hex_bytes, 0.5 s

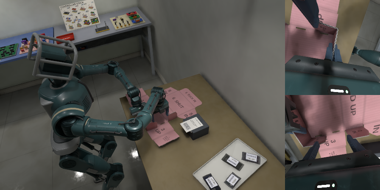R -17 1031 916, 0 100 0, 91 0 42, 90. L -128 1071 917, 19 88 -43, -91 -1 -42, 3. Base. Camera 1113, -8 67 74, 99 12 0

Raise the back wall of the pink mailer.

80283F70B8008008002F87DE7FC848800800800FFA800800800
